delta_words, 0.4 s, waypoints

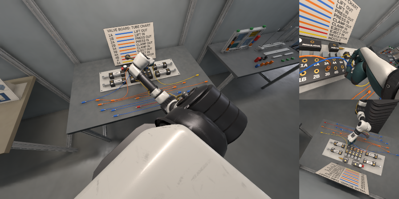R -23 555 600, 0 99 16, 34 -15 93, 2, tips 18 34 106, 19 58 108, 6 45 62, -11 43 56, -22 42 51. Base. Head -45 60. Camera 695, 0 87 50, 100 0 0

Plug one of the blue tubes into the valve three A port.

R left 49 up 2 away 41 tipaway 4 cw 11 tipleft 15 close 2t501510496i501490494m500500500r500500500l501500500 B500500500
